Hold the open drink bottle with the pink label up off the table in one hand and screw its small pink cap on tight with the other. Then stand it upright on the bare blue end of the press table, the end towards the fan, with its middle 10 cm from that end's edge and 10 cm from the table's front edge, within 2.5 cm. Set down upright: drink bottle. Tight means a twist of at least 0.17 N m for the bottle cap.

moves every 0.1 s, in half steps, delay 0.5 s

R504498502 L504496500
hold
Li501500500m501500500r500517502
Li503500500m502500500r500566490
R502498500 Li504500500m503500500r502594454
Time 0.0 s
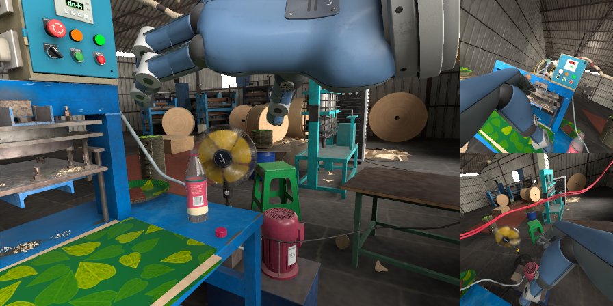C511 R589482443439573529542499591154t526483696i537667699m507668700r478668694e661362450 L498496346465546581591537519154t526517696i537333699m507332700r478331694e535387255

Lm503500500r504581417
Li502499500r504539425
hold
Lr500500488
Lt500499500i500504501m500501500r500500497
L501502506498498500500t500491502i500512501m500509500
L500510514494496497500t500487502i500514501m500512500
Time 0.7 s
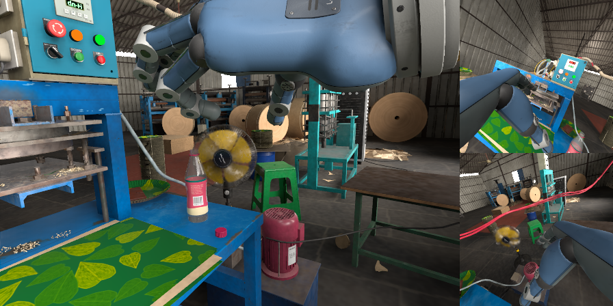C511 R589482443439574529542499591154t526483696i537667699m507668700r478668694e661362450 L498496346465546581591537519154t526517696i541333699m510332700r480427649e535387255

L498526532485494494500t500486501i500512500m500512500
L494546555477490489500i500511500m500512500
L491564578468486484500t500495500i500512500m500512500
L489580594461486480500i500512500m500512500
L486586604457486481500t500497498i500511500m500512500
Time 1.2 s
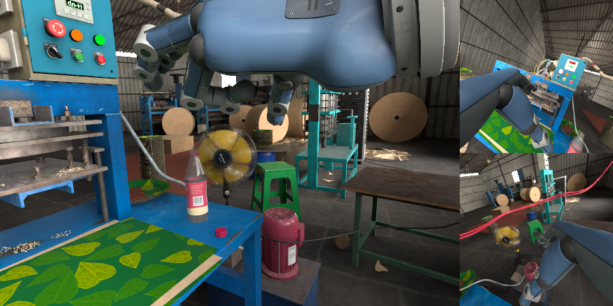C511 R589482443439574529542499591154t526483696i537667699m507668700r478668694e661362450 L498496346464546581591537519154t526516696i541338700m511335700r482436607e535387256

L486590608455488481500t500491499i500512500m500512500
R504496500 L489592610454492481500t500489500i500512500m500512500
L489590612455496481500t500488500i500512500m500512500
L489592612455500481500t500488500i500512500m500512500
L489590612457504481500t500489500i500512500m500512500
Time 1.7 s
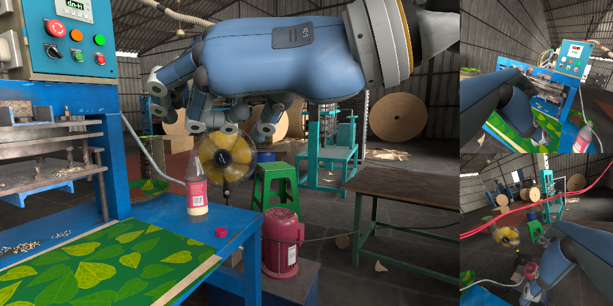C511 R589482443439574529542499591154t526483696i537667699m507668700r478668694e661362450 L495507356463561570592532520118t527501699i541358700m511355699r482436607e536385273

L489594610460508483500t500489500i500512500m500512500
L491594610462512484500t500489500i500505500m500512500
L490596608464516486500t500489500i500505500m500505500
L490598606464520486500t500489500m500504500
L492602602466524486500t500489500e526608598
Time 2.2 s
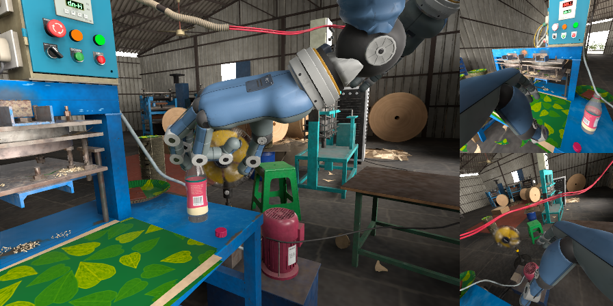C511 R589482443439574529542499591154t526483696i537667699m507668700r478668694e661362450 L492529378470584546595525516085t527486698i541377700m511374700r482436607e543386304

L493606599470528487500t500498500i500502500m500503500r500500499
L497604591475530489500t500491498i500506498m500506498r500499496e485636546
L495602581479530490500t500499500i500501500m500501500r500500499e471644524
L497584563483526492500t500490498i500503499m500503499r500500498e466630506
L495562541489520495500t500500501i500496501m501497501r500500502e479604507
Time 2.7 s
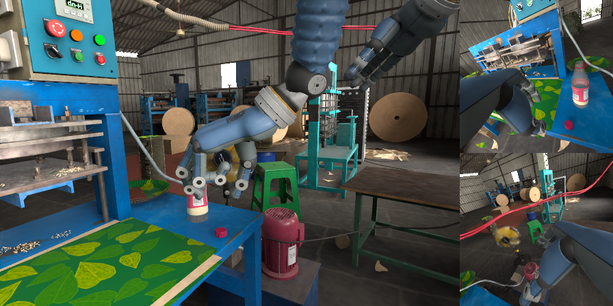C511 R589482444439574529542499591154t526483696i537667699m507668700r478668694e661362450 L491550399485597522599515503056t527470698i541389700m511387700r482436607e553398330

L495536523496514498500r500500502
hold
L498502500m500499500
hold
hold
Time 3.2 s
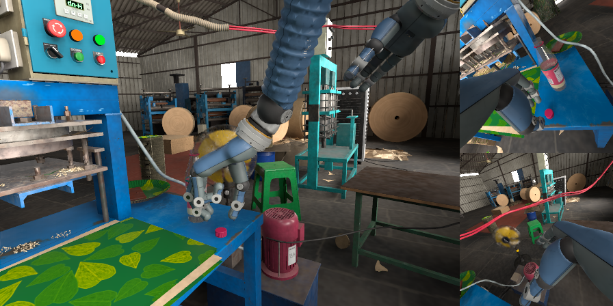C511 R589482444439574529542499591154t526483696i537667699m507668700r478668694e661362450 L491573417499600502598501481044t527461697i541392699m511391699r482435605e552422340

hold
hold
hold
L502494496
hold
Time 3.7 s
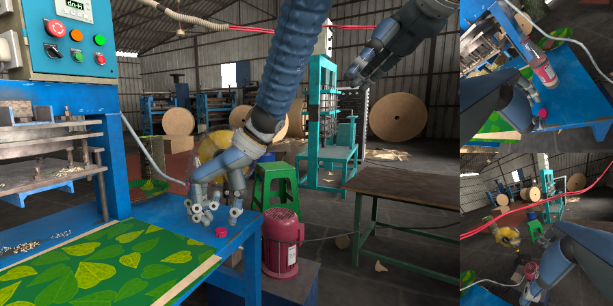C511 R589482444439573529542499591154t526483696i537667699m507668700r478668694e661362450 L490577420500600499597500475046t527461698i541389700m511389699r482435607e551429340

hold
L502494496
hold
hold
hold
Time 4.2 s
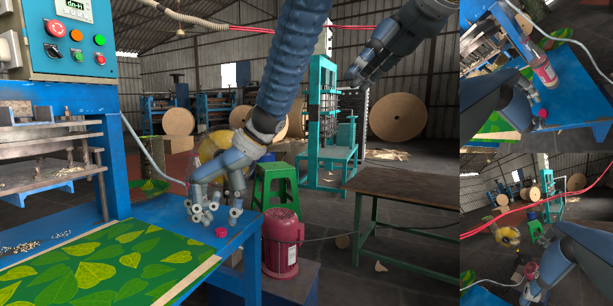C511 R589482444439574529542499591154t526483696i537667699m507668700r478668694e661362450 L490577420500600500597500475046t527461698i541389700m511389699r482435607e551429341

L504510498t500499500
L506522499i500501500m500501500
L506538501
L504544500
L504536498
L502522496
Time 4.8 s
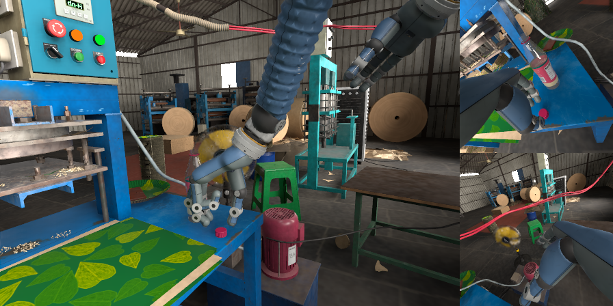C511 R589482444439574529542499591154t526483696i537667699m507668700r478668694e661362450 L490577420500600500597500475046t527461698i541389700m511389699r482435607e551428340

L502508496
L502504496
hold
hold
L504498498t500496500i500504500m500504500
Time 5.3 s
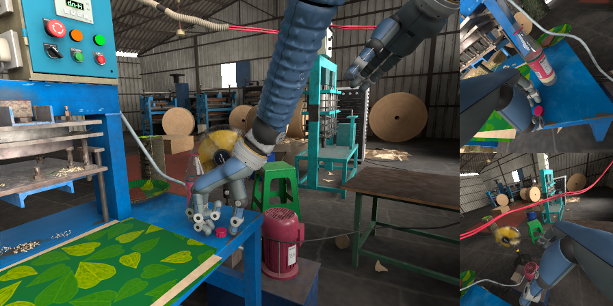C511 R589482444439574529542499591154t526483696i537667699m507668700r478668694e661362450 L491585420500600499597500475044t527460698i541390700m511390699r482435607e551435342

L506494497t500495500
Li500505500m500504500
Lt500495500i500505500m500504500
Lt500496500i500505500m500504500
Lt500496500i500505500m500504500
Lt500496500i500505500m500504500
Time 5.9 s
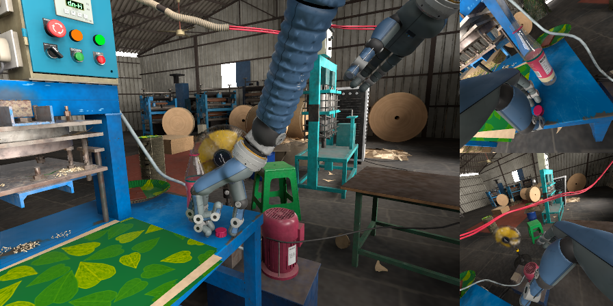C511 R589482444439574529542499591154t526483696i537667699m507668700r478668694e661362450 L491585420500600500597499475044t526460698i541391700m511391699r482435607e551436341

Lt500496500i500505500m500504500
Lt500501500i501500500m500504500
Li500499500m500505501
Lt500498499i500502499m499500500
R500498496t500504501i500496501m500496500r500496500 Lt500493498i499504499m500500499r500500498
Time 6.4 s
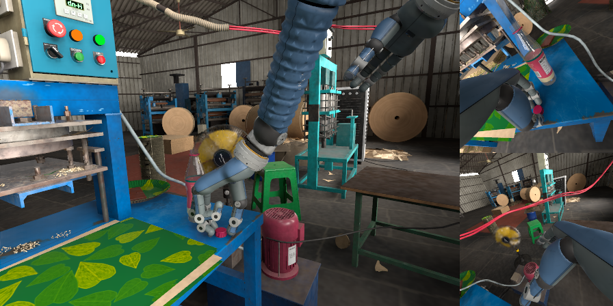C511 R589482444439574529542499591154t526483696i537667699m507668700r478668694e661362450 L491585420500600500597500475029t527453698i541399700m511398699r482435607e551435342

R493504495502500502500t500511502i500489501m500488500r500488500 Lt500493499r500500495
R483512492505498505500i500488501m500488500r500488500
R463528490509496509500t500514500i500488500m500488500r500488500 L502492496r500500495
R442544489512494513500t500511500i500489500m500488500r500488500 L500486496500498500500t501495499i500504499m500502499r500500495
R420566489516492516500t500510500i500489500m500488500r500488500 L502470496500494500500
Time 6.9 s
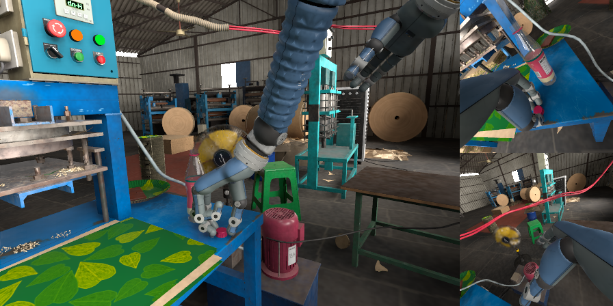C511 R589482444439574529542499591154t526483696i537667699m507668700r478668694e661362450 L491585420500600500597500475026t526454698i542400700m511403700r482435607e551435342

R404580489518490520500t500511500i500489500m500488500r500488500 L501450494500490500500r500499496
R396590492518488520500t500511500i500490500m500489500r500489500 L504416485500486500500r500499497
R395594494516486520500t500502500i500499500m500499500r500495500 L505386477500480500500t501494499r500499497
R395596496514486518500t500511500i500494500m500496500r500496500 L508364465500476498500t501493498i499504499r500499497
R397596500512484517500t500503500i500498500 L511356456498474498500m500503499r500499497e504396469
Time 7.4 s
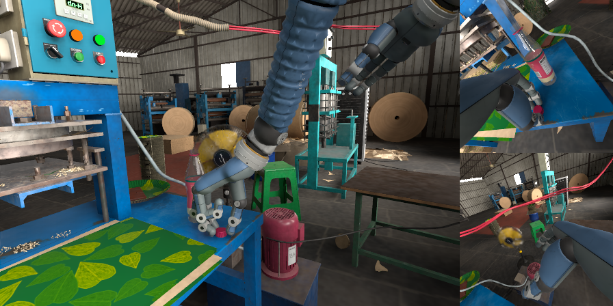C511 R584486443435570531540497591125t527500698i537650700m507652700r478652694e653365447 L491584420500600500597500475024t526451698i542401700m511401699r482435600e551434342

R396596502510484513500t500503500 L512358444498474496500r500498497e506396463
R394594506507482509500t500504500i500496500m500497500 L513362440498474496500i499505499r500498497
R394594510505482507500t500499500i500500499m500499500 L512364432498474496500
R393592513503480506500i500501500 L516366428496472496500
R393590515500478502500 L517368425496472496500
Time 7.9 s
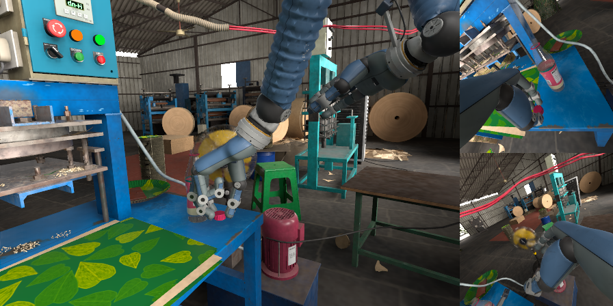C511 R562503443424556533534491594103t527511698i537639700m507640700r478638694e625385437 L491568418499600501599502486024t526451698i542401700m511401699r482434594e552420340

R391586517498478498500 L521370425496470496500
R390582521493476495500 L522376429498472496500e514424448
R386578521491474493500 L522384433498472496500
R382572526489472489500 L520406447498476496500
R382566524488472485500 L516432464496482496500
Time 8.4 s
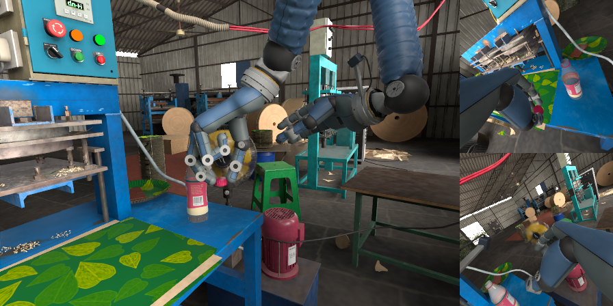C511 R541521444417549527524487596093t527516698i537634699m507635700r478637694e611406433 L493543407498600502600501503024t526451698i542401700m511402699r482432591e556394331

R390552523488472483500 L512462480496490496500
R404538519488474483500
R429522516490480485500
R453510512493488489500
R476500505
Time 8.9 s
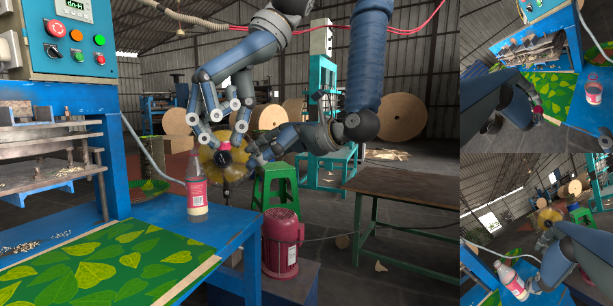C511 R515542448414550509505490599096t527514698i537636700m507636700r478636694e608420435 L497516391498600502597501524024t526451698i542402700m511402699r482431590e561375319

R492496503498498496500 Lt502493499m499502500
R500494500
hold
hold
hold
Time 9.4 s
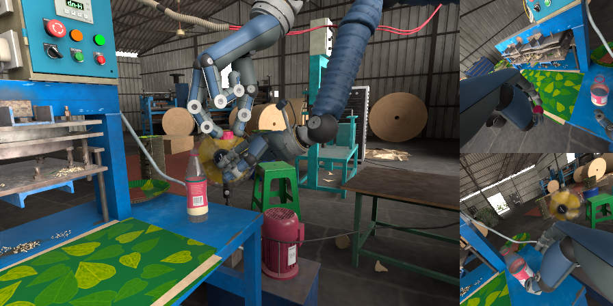C511 R496552450419558490487499599096t527514698i537636700m507636700r478636694e609425439 L498512389500600500596500529024t526451698i542402700m511402699r482431590e562373317

hold
R502494500
hold
hold
R490502497t500504500i500495500m500495500r500495500
R473510495
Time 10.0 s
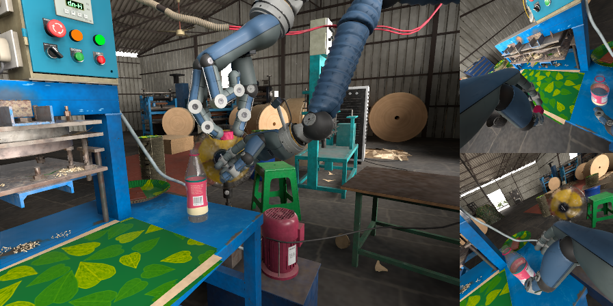C511 R494552451420560489486500599096t527514698i537636700m507636700r478636694e609424440 L498511389500600500596500529023t526451698i542401700m510402699r482431590e562373317

R443528491m500495500r500495500
R418540487t500499500i500499500m500499500
R407548483t500506500i500496500m500498500
R414542484t500502500i500497500m500497500r500497500
R438528487t500504500i500495500m500495500r500495500
R465514492t500504500i500495500m500495500r500495500 L504496498
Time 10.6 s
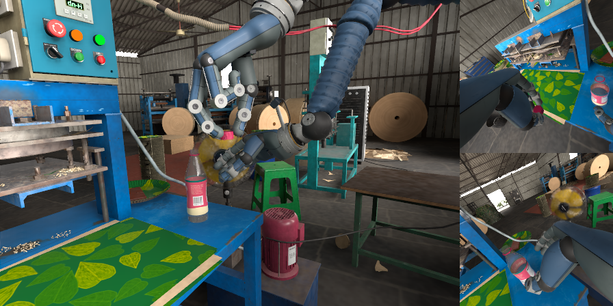C511 R493552451420560489486501599090t527517698i537633700m507632700r478633694e609425439 L498511389500600500596500529023t526451698i542401700m510402699r482431590e562373317

R486504498i500495500m500495500r500495500
R498498498t500504500i500495500m500495500r500495500
Rt500504500i500495500m500495500r500495500
Rt500504500i500495500m500495500r500495500
Rt500504500i500494500m500495500r500495500
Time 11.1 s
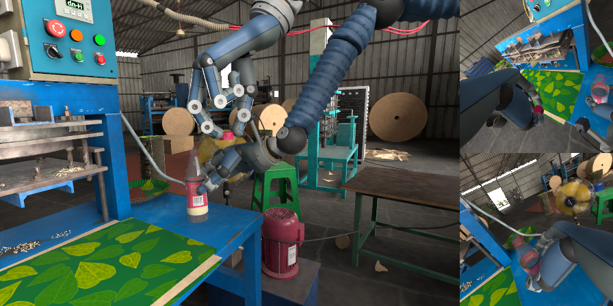C511 R477561448421560488486501599082t527521698i537629700m507629700r478630694e603441431 L498512389500600500596500529023t526451698i542401700m510402699r482431590e562373317

Rt499505500i500494500m500495500r500495500
Rt499505500i500499500m500495500r500495500
Rt500505500m500495500r500495500
R504492498t500502500i500498500m500499500r500494500
R505486493500498500500t501510498i500492499m500497499
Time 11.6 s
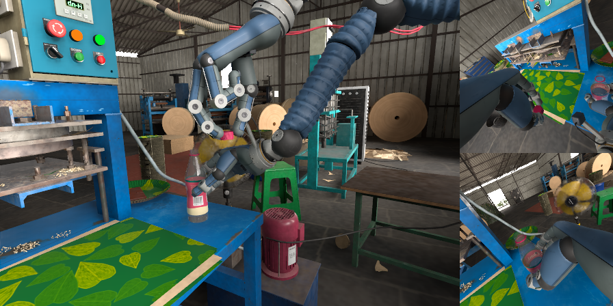C511 R473562448420560489486500599068t527527698i537620700m507620700r478621694e603443430 L498512389500600500596500529023t526451698i542401700m510402699r482431590e562373317

R514474482500494500500t501520496i500486498m500494498
R524460467500488500500t502526494i500485497m500492497
R541450441502484502500
R556450411500480500500t503525495i500483497m500490498r500497500
R567458387500480500500m500490498
